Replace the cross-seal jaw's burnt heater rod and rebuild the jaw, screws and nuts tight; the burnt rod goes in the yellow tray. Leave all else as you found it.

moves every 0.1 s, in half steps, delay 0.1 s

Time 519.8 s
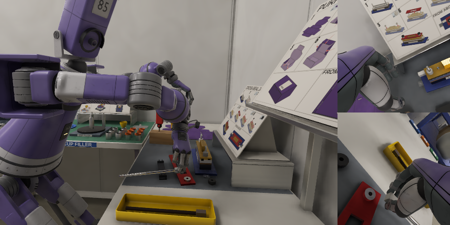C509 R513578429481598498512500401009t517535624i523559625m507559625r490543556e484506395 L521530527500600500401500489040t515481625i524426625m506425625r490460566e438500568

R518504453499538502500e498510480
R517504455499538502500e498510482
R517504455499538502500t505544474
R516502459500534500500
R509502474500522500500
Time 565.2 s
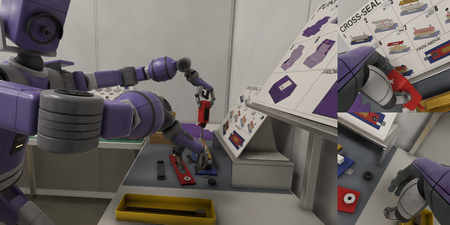C509 R520567409501599517600500494030t514524624i523569625m506569625r490540566e461514334 L545526499501600500400501491034t529479624i522427625m505434624r490457556e449494511

L502488501500484500500
L502488501500474500500t481461485i501519495
L502488501500468500500t482463486i501518496
L502488501500466500500t483465487i500517496
L501486503500466500500t485467487i500516496m500512495e510484484
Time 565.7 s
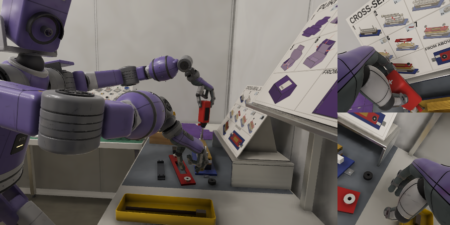C509 R520567409501599516600500494030t514524624i523569625m506569625r490540566e461514334 L546526499500600500405500470036t521479624i524427626m506430625r490457556e451493509

L499486502500466500500t487468488i500514496e510484484
L499482502501472498500t490470490i500513497m500513495e512486485
L498474499501478498500t493470490m500515494e509488486
L499456497t507468490i496516496m500516494e507480486
L497436490500504500500t508469490i496514496
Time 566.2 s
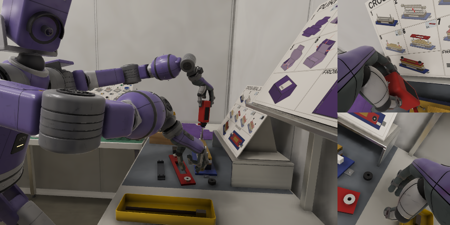C509 R520567409501599516600500494030t514524624i523569625m506569625r490540566e461514334 L546525500500600500418500443036t509479624i526429625m506427626r490457556e453491505

L493430472499520502500t511471492
L495452452499532502500t508468490i497515496m499517494
L498470425500540500500t507463486i497519495m499519493
L495490405502540501500t506460484i497520494m499520492
L493504396502540501500t505460484e507502492
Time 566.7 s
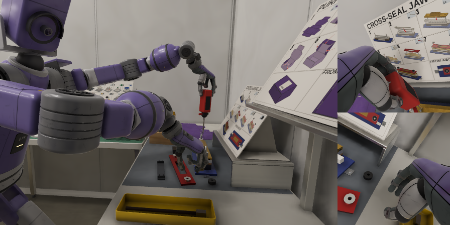C509 R520567409501599516600500494030t514524624i523569625m506569625r490540566e461514334 L546511490501600500409501459036t511479624i524428625m507427626r490457556e454486503

L495510399499538502500e508500488
L496522412499534502500e510508489
L498532432500526500500t506462485e509512492
L497538459498516499500t506463486i498518495
L498540482t506464487m498519493
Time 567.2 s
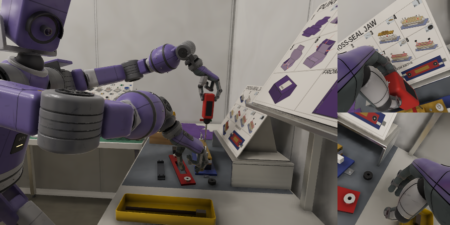C509 R520567409501599516600500494030t514524624i523569625m506569625r490540566e461514334 L544515468500600501401500487035t509478624i524428625m507427626r490457556e456487501

L499524496
L500506500500500500500t506466488i497516496
hold
hold
L496504499t505467489m500518494
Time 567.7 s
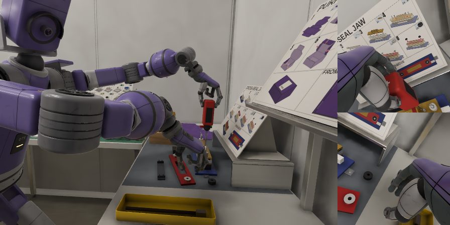C509 R520567409501599517600500494030t514524624i523569625m506569625r490540566e461514334 L544521464501600500400501492036t509478624i525429625m506427626r490457556e456490501

L495510496
L497512497
L499510497
L500510500i498515496m499518493
L500510500t505468489
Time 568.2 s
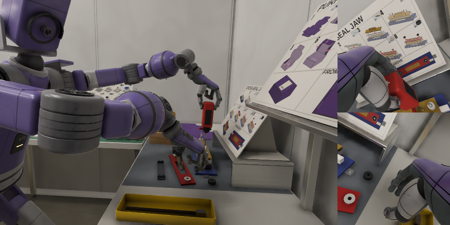C509 R520567409501599517600500494030t514524624i523569625m506569625r490540566e461514334 L543524464501600500400501492035t508478624i525429625m506427626r490457556e456491502

L500510500
L500512500
L499512502t507464488i497517496m499520493
Lt508462486i497518495m499521492
Lt509461485m499522492
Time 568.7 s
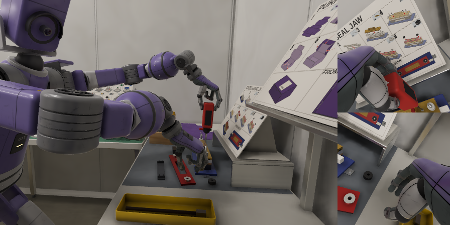C509 R520567409501599517600500494030t514524624i523569625m506569625r490540566e461514334 L543525464501600500400501492035t506478623i525429625m506427625r490457556e456492502

hold
Lt509462486
hold
L499512502
L499514502
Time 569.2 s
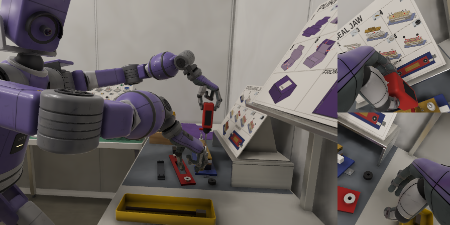C509 R520567409501599517600500494030t514524624i523569625m506569625r490540566e461514334 L543525464501600500400501492035t506478623i525430625m506427626r490457556e456492502

Lt509463486i498517495m499521492
L499514502
hold
L499514502
hold
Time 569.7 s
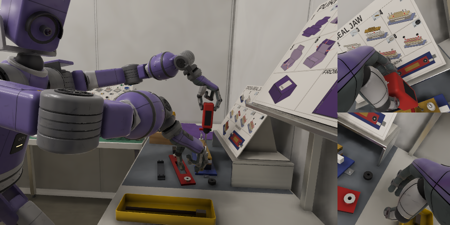C509 R520567409501599517600500494030t514524624i523569625m506569625r490540566e461514334 L543525464502600500400502492035t506478623i526430625m506427625r490457556e456492502

L499514502
hold
hold
L499514502
Lt510463487
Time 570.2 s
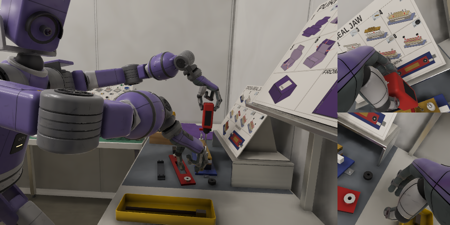C509 R520567409501599517600500494030t514524624i523569625m506569625r490540566e461514334 L543525464502600500400502492035t506478623i526430625m506427625r490457556e456492502

hold
L499514502
hold
L499516502
hold
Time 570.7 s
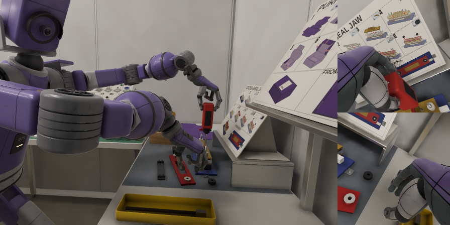C509 R519567409501599517600500494030t514524624i523569625m506569625r490540566e461514334 L543525464502600500400501492035t507478623i526430625m506427625r490457556e456492502

hold
hold
hold
hold
hold
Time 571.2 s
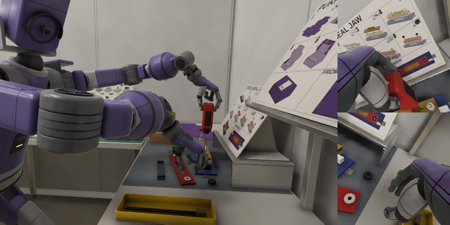C509 R519567409501599517600500494030t514524624i523569625m506569625r490540566e461514334 L543525463502600500400502492035t507478623i526430625m506427625r490457556e456492502

hold
hold
L499516504
hold
hold
